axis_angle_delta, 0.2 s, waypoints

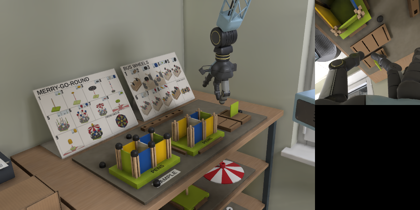R 697 98 156, 10 -4 -99, 97 -22 11, 17, tips 0 -21 175, 30 125 156, 0 20 178, -30 125 157. Camera -377 849 627, 86 -36 -36, -40 -91 -5

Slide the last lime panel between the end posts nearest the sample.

position: 1.1 -3.0 0.0; rotation: 0.01 0.02 1.00 9.5; gripper: 1.8; thumb: 0.0 0.0 0.0; index: 0.0 0.0 0.0; middle: 0.0 0.0 0.0; ring: 0.0 0.0 0.0
